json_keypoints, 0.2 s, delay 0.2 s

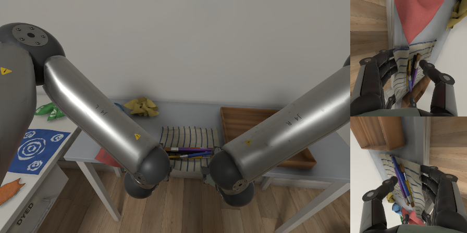R 497 -94 29, 72 6 -69, -70 6 -72, 47, tips 0 -34 145, 23 31 147, 0 31 147, -23 31 147. L 496 86 29, 72 -6 -69, 70 5 72, 47, tips 0 33 145, 23 -31 147, 0 -31 147, -23 -31 147. Base. Camera 139 7 551, 75 7 -65, 9 -100 0
{"right": {"points": [410.8, -100.7, 112.0, 520.3, -95.9, 52.9, 473.7, -91.6, 4.9], "thumb": [0.0, -33.5, 145.2], "index": [23.0, 31.3, 146.7], "middle": [0.0, 31.1, 146.7], "ring": [-23.0, 30.9, 146.9]}, "left": {"points": [409.4, 93.6, 112.1, 518.8, 88.0, 52.9, 472.3, 84.8, 5.0], "thumb": [0.0, 33.2, 145.2], "index": [23.0, -31.2, 146.6], "middle": [0.0, -31.4, 146.5], "ring": [-23.0, -31.2, 146.9]}, "base": [0.0, 0.0, 0.000]}

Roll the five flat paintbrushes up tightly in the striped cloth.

{"right": {"points": [407.5, -100.6, 107.9, 511.7, -95.3, 43.2, 475.9, -92.1, 6.3], "thumb": [0.0, -24.9, 145.2], "index": [23.0, 23.4, 146.7], "middle": [0.0, 23.3, 146.7], "ring": [-23.0, 21.5, 146.9]}, "left": {"points": [406.1, 93.3, 108.0, 510.2, 87.4, 43.2, 474.4, 84.9, 6.4], "thumb": [0.0, 24.6, 145.2], "index": [23.0, -23.4, 146.6], "middle": [0.0, -23.5, 146.5], "ring": [-23.0, -21.9, 146.9]}}
